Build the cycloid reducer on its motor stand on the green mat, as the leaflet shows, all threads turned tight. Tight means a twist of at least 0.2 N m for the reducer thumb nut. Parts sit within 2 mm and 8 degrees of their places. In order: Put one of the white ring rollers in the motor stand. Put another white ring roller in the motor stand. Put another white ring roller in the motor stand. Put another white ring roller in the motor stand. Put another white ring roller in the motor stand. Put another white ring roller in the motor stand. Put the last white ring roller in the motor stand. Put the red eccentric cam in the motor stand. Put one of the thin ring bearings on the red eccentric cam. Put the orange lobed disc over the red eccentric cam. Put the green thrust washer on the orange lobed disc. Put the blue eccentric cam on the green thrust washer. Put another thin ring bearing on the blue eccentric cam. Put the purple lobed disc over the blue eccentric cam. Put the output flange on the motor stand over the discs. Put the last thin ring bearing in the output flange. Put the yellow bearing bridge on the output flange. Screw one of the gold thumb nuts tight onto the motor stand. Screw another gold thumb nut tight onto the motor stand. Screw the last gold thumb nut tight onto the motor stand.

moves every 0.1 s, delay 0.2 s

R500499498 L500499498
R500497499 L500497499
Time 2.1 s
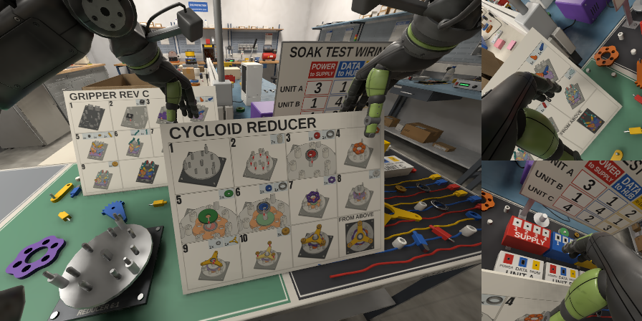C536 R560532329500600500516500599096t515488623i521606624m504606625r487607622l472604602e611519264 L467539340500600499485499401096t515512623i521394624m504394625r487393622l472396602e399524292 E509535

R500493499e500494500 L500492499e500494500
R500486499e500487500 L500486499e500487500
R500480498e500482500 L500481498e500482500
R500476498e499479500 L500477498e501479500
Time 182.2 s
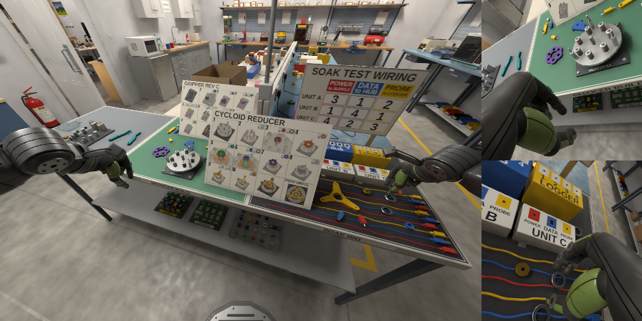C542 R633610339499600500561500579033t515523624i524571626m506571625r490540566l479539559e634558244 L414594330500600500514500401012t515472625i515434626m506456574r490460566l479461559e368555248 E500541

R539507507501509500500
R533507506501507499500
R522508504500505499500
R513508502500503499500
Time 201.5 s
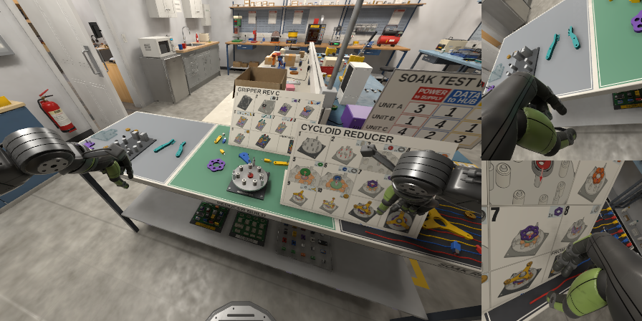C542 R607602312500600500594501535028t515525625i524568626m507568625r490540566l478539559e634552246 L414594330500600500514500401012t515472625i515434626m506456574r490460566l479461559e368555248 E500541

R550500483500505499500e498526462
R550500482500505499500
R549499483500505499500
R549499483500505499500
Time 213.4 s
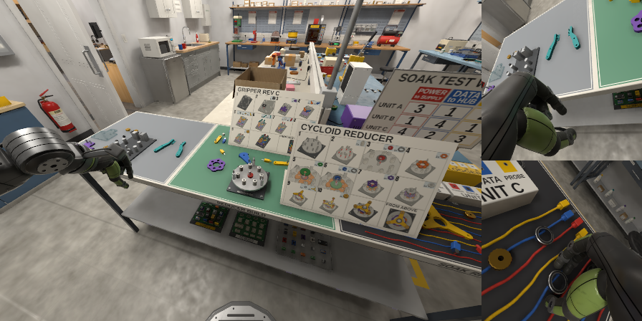C542 R703627303500600500600500506037t515520625i524572625m506571625r490540566l479539560e635558241 L414594330500600500514500401012t515472625i515434626m506456574r490460566l479461559e368555248 E500541

Rt500507499i500495500m500495500
Rt500502499i500495500m500500499
Ri500497500m500501499
Rt501508498i499498499m500497498r500500499l500500499
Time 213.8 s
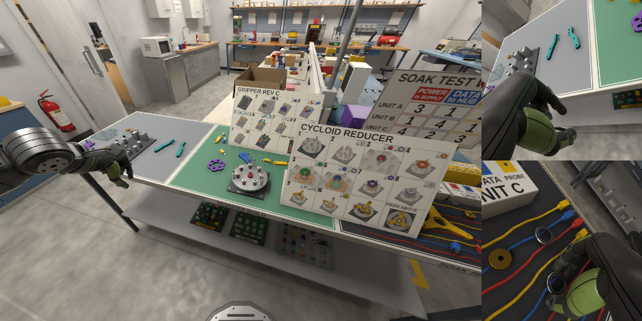C542 R703627303500600500600500506029t515522625i524566626m506567626r490540566l479539560e635558241 L414594330500600500514500401012t515472625i515434626m506456574r490460566l479461559e368555248 E500541

Rt501512498i499497499m500495499r500500497l501500497
R499500499
Rr500500497
Rr500500497l500500497
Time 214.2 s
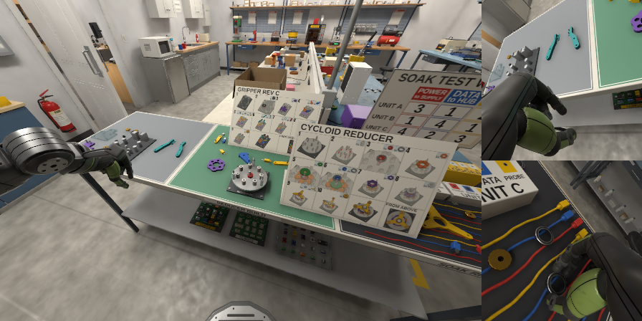C542 R703627303500600500600500506028t515523624i524565625m506566625r490541565l479539559e635558241 L414594330500600500514500401012t515472625i515434626m506456574r490460566l479461559e368555248 E500541

Rm500495499
Rr500500497
Rr499500497l500501498
hold
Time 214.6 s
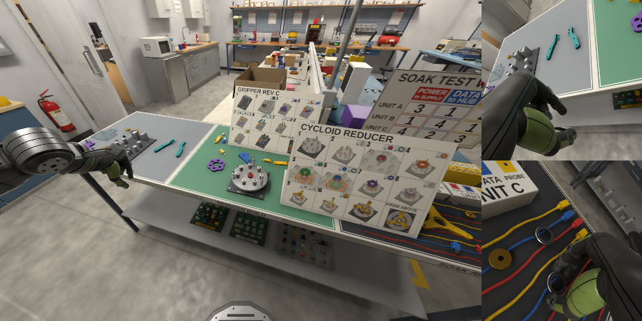C542 R703627303500600500600500506027t515524624i524565626m506566625r491540561l479539555e635558241 L414594330500600500514500401012t515472625i515434626m506456574r490460566l479461559e368555248 E500541

hold
R500498499r500501499l500501499
R500497499
R499494500
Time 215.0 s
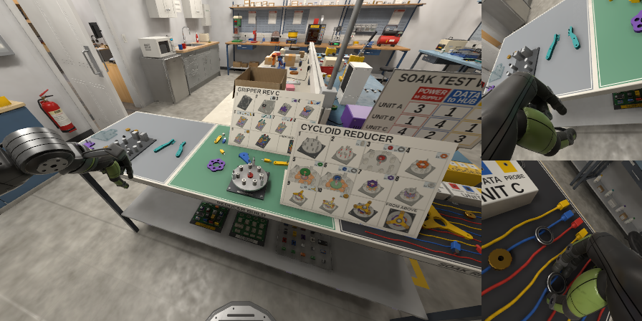C542 R703627303500600500600500506027t515524624i524565626m506566626r490540559l479540553e635558241 L414594330500600500514500401012t515472625i515434626m506456574r490460566l479461559e368555248 E500541

R499492500m500495498r500501499l500501499
R499489500
R499486499
R499483499
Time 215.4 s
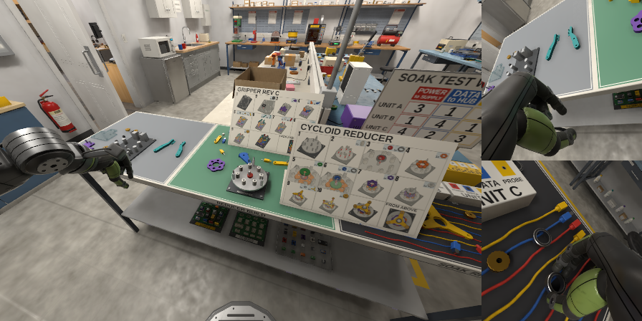C542 R703625303500600500600500506027t515524624i524565626m506566626r490542558l478541552e635558240 L414594330500600500514500401012t515472625i515434626m506456574r490460566l479461559e368555248 E500541

R499482499
R499482500
R499483500
R499489500
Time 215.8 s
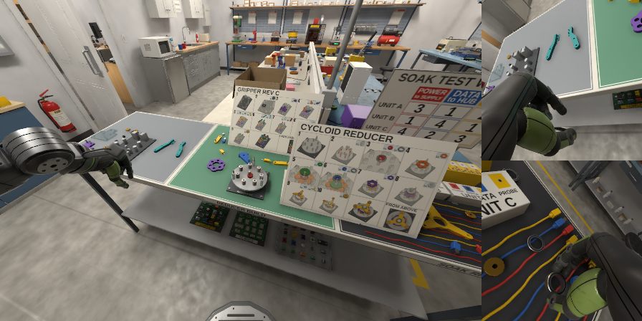C542 R703618303500600500600500506027t515524624i524565626m506566625r490542557l478541552e635557238 L414594330500600500514500401012t515472625i515434626m506456574r490460566l479461559e368555248 E500541

hold
hold
hold
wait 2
R499497499
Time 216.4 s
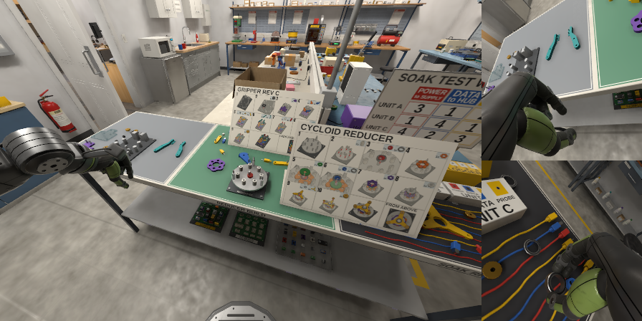C542 R703615303500600500600500506027t515524624i524565626m506566625r490542557l478541552e635557238 L414594330500600500514500401012t515472625i515434626m506456574r490460566l479461560e368555248 E500541

R499495499
R499493500
R498491500
R492484500500499500500
R483477500500497500500
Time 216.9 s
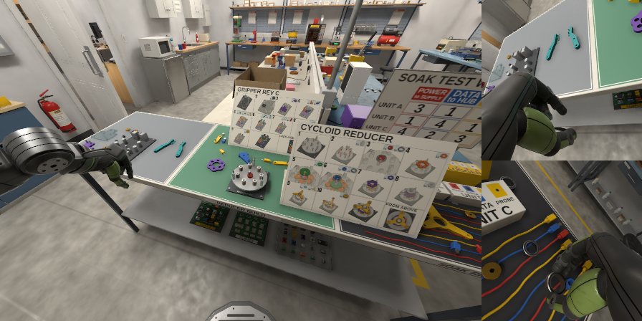C542 R703613303500600500600500506027t515524624i524565626m506566625r490542557l478541552e635557238 L414594330500600500514500401012t515472625i515434626m506456574r490460566l479461559e368555248 E500541

R469475502500494500500
R456477503500491500500
R449479503500489500500
R448480503500489500500e498510483
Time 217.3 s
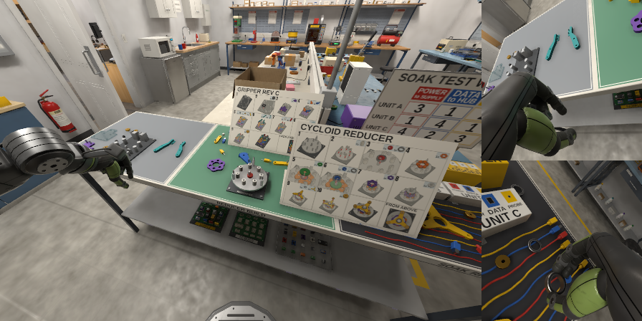C542 R693604304500600500599500513027t515524624i524565626m506566625r490542557l478541552e635558232 L414594330500600500514500401012t515472625i515434626m506456574r490460566l479461559e368555248 E500541

R448481504500490501500
R448482504500490501500t500503499i500498499m500499500
R448482504499489501500t499499502i500497501m500498502r500498509l501498508
R448482504499489501500t499499502
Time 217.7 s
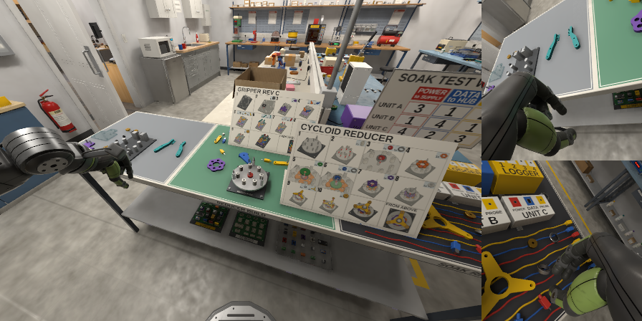C542 R671596305501600501596499528013t516533623i523562625m506562624r490542557l478541552e634562224 L414594330500600500514500401012t515472625i515434626m506456574r490460566l479461559e368555248 E500541

R447482505500489501500t499500502i500497501m500497501
R446484505500489501500t500504500i500494500m500495500
R457489505499491501500t500506500i500494500m500494500
R479495503t500506500i500494500m500495500
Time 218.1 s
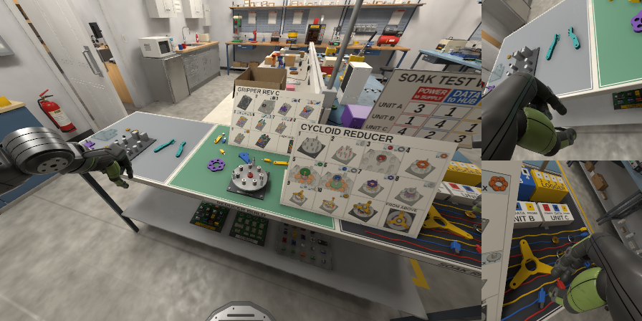C542 R648588307501600501590498543011t515533625i523558626m506559626r490540566l479539560e634562222 L414594330500600500514500401012t515472625i515434626m506456574r490460566l479461559e368555248 E500541

Rt500505500i500495500m500494500
Rt500505500
R500499499500500500500t500502499i500497499m500498499
R508503499500502500500t500498500i500502500m500504500
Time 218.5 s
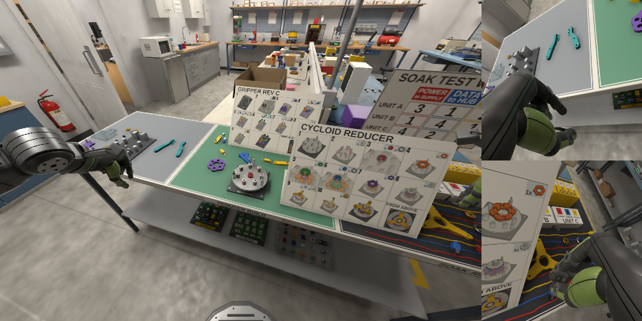C542 R640586308501600500587499548000t515539625i524552626m506552626r490540566l479539560e635561224 L414594330500600500514500401012t515472625i515434626m506456574r490460566l479461559e368555248 E500541

R520509498500504500500t500487500i501513501m500515500
R533515498500505499500t500479500i501523500m500523500
R543519497500507499500t500479500i501521500m500520500
R548521497500509499500i499516499m500513500
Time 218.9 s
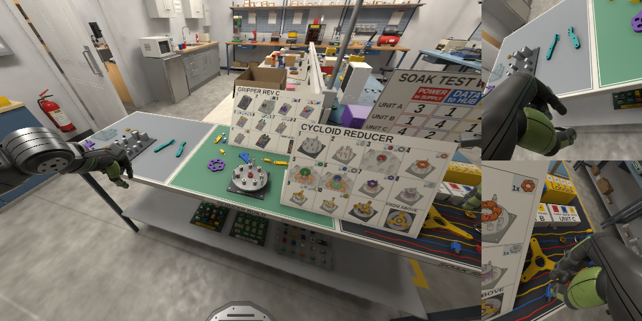C542 R647589307501600500589499545009t515534625i524557626m506560626r490540566l479539560e635561223 L414594330500600500514500401012t515472625i515434626m506456574r490460566l479461559e368555248 E500541

R549522497500510499500m500506500
R545525498500512499500
R541527498500515498500
R536526499500517498500
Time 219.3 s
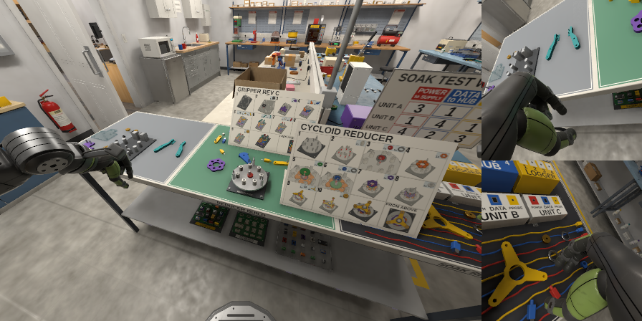C542 R667599306501600499595499532045t515517625i524577626m506577626r490540566l479539560e634561222 L414594330500600500514500401012t515472625i515434626m506456574r490460566l479461559e368555248 E500541

R532524501501518498500
R530520502500518498500
R529515504500516498500
R522514504500512498500
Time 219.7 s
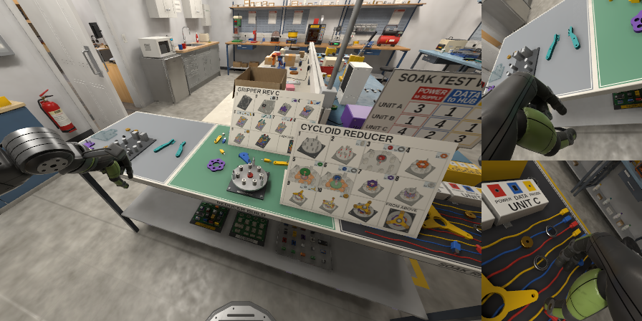C542 R683611306502600498600498507046t515516625i523577625m506577625r490540566l479539560e635559230 L414594330500600500514500401012t515472625i515434626m506456574r490460566l479461559e368555248 E500541

R513514503500508499500
R506509501500505499500
hold
R499499499
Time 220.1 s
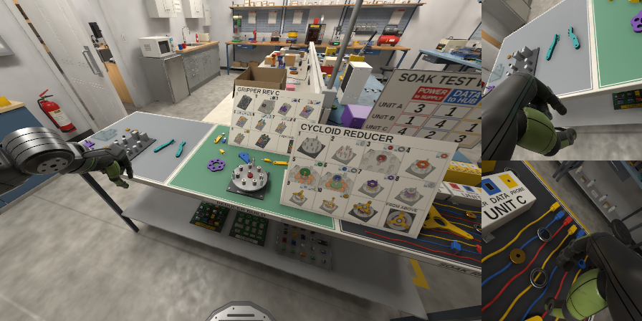C542 R692617308503600497600497491046t515516625i523577625m506577625r490540566l479539560e635557240 L414594330500600500514500401012t515472625i515434626m506456574r490460566l479461559e368555248 E500541

hold
hold
R501503503
R504509507
R505514508
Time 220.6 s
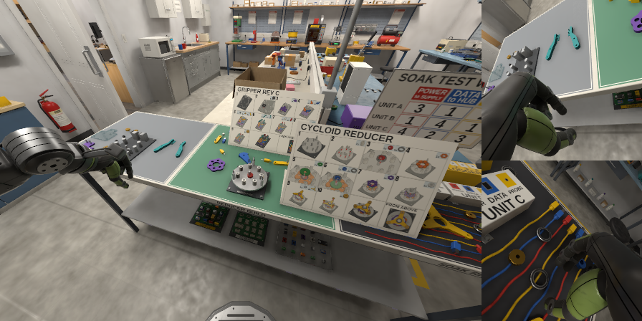C542 R692618308504600497599496490046t515516625i523577625m506577625r490540566l479539560e635557242 L414594330500600500514500401012t515472625i515434626m506456574r490460566l479461559e368555248 E500541

R504516507
R502514504
R500511501e499499506
R499506499e500498503
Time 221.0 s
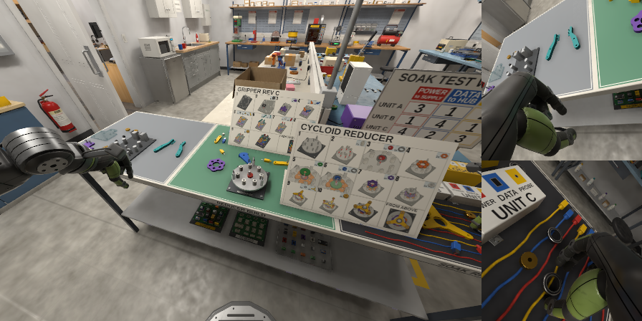C542 R694625311504600497599496490046t515516625i523577625m506577625r490540566l479539560e634558248 L414594330500600500514500401012t515472625i515434626m506456574r490460566l479461559e368555248 E500541

Re501498500
hold
hold
R500501499502500501500
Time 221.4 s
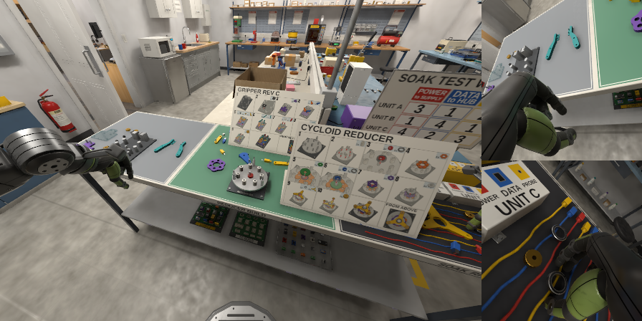C542 R695627312504600498599496490045t515517624i523577625m506577625r490540566l479539560e634557250 L414594330500600500514500401012t515472625i515434626m506456574r490460566l479461559e368555248 E500541

R500501499503499501500t501499500
R500501499502499501500
R499501499501500500500t501499500
R499500499
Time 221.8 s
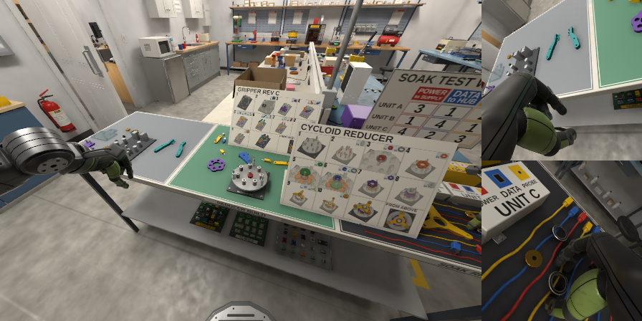C542 R695627312502600501600498490045t514517624i523577625m506577625r490540566l479539560e634557248 L414594330500600500514500401012t515472625i515434626m506456574r490460566l479461559e368555248 E500541

Rt501499500
Rt501504500i500495500m500495500
hold
Rt500504500i500495500m500495500
Rt500505500i500495500m500495500
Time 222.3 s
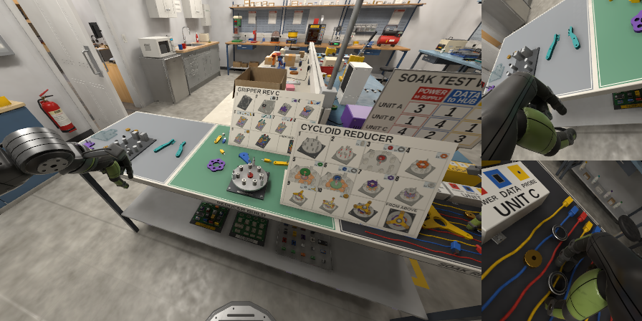C542 R695627311502600501599498490045t515517624i523577625m506577625r490540566l479539560e634557248 L414594330500600500514500401012t515472625i515434626m506456574r490460566l479461559e368555248 E500541

Ri500495500m500495500
Ri500495500m500495500
Rt501505500i500495500m500494500
Rt501505500i500495500m500494500
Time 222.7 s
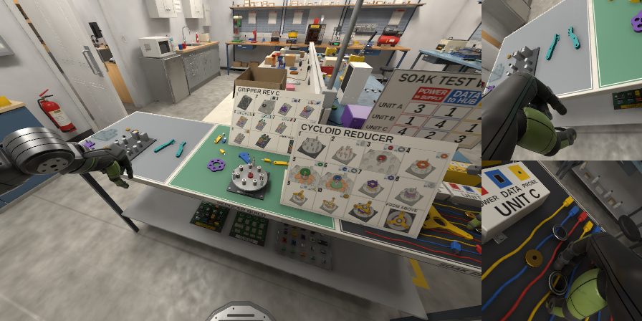C542 R695627312502600501599498490035t514519624i523570626m506570626r490540566l479539560e634557248 L414594330500600500514500401012t515472625i515434626m506456574r490460566l479461559e368555248 E500541

Rt501506500i500495500m500494500
Rt500501500i500494500m500500499
Rt500503500i500499500m500498499
Rt501508499i500498499m500496498r500500499l500500499
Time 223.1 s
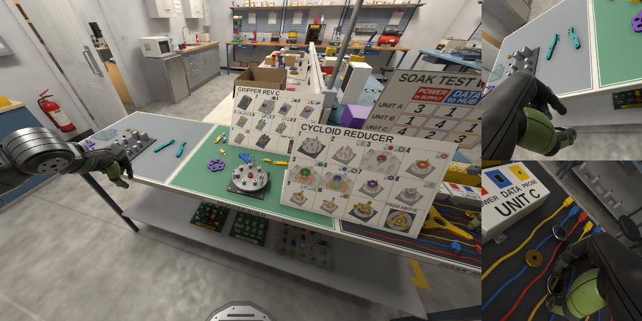C542 R695627312502600501599498490029t515521625i523564626m506565626r490540566l479539560e634557248 L414594330500600500514500401012t515472625i515434626m506456574r490460566l479461559e368555248 E500541

Rt501512497i499497498m500494498r500500497l500500497
Rt501512498l501500497
Rt501512498i499496499r500500497
Rr500500497l501501498
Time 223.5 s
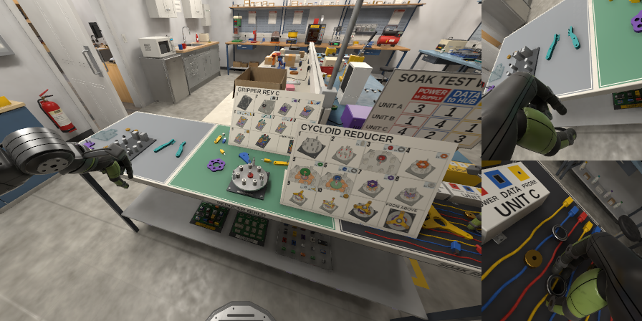C542 R695627312502600501599498490027t515521625i524563625m506564625r490540565l479539559e634557248 L414594330500600500514500401012t515472625i515434626m506456574r490460566l479461559e368555248 E500541

Rl500500498
hold
Rr500500497l500500498
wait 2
Rr500501498l500501498
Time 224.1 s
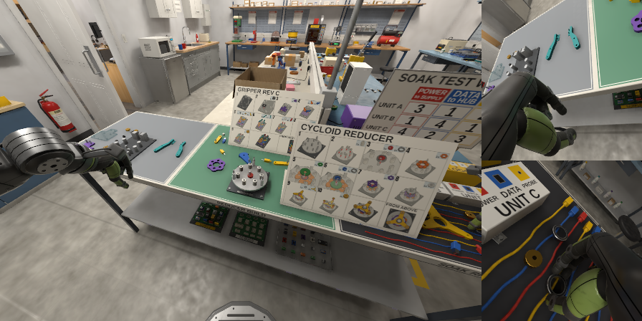C542 R695627312502600501599498490027t515522625i523563625m507564625r490540561l479540555e634557248 L414594330500600500514500401012t515472625i515434626m506456574r490460566l479461559e368555248 E500541

R500499499
R500498499
R500495499r500501499l500501498
R500492499
R499489499
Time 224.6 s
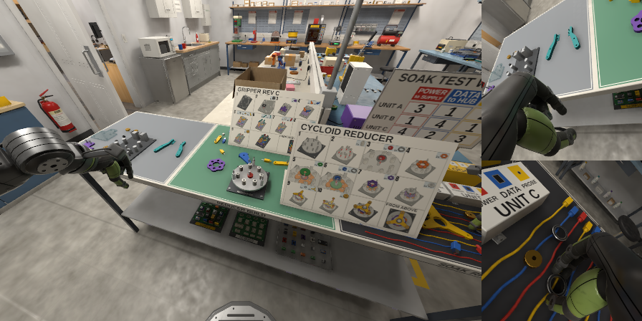C542 R695626311502600501599498490027t515522625i523563625m507564625r490541558l478541552e634557247 L414594330500600500514500401012t515472625i515434626m506456574r490460566l479461559e368555248 E500541

R499486499i500495499r499501499
R499483499
R499481500
R499481500t500507499m500495499r500501500
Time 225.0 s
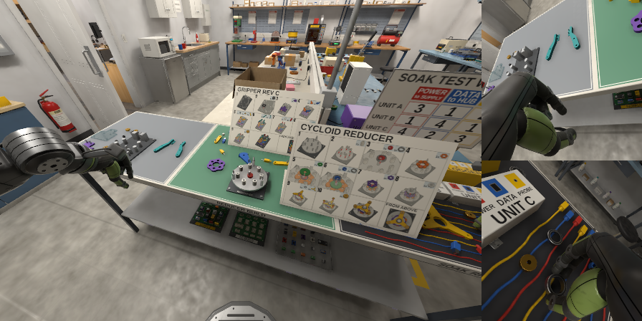C542 R695622311502600501599498490027t515522625i524563626m507564625r490542557l478542551e634557246 L414594330500600500514500401012t515472625i515434626m506456574r490460566l479461559e368555248 E500541

R499484499t500503499i500498499m500497500l500500501
R499490499t499500502i500498501m500499502r500498510l501497509
Rt499500501m500498501
Rt499501501i500498501m500497501
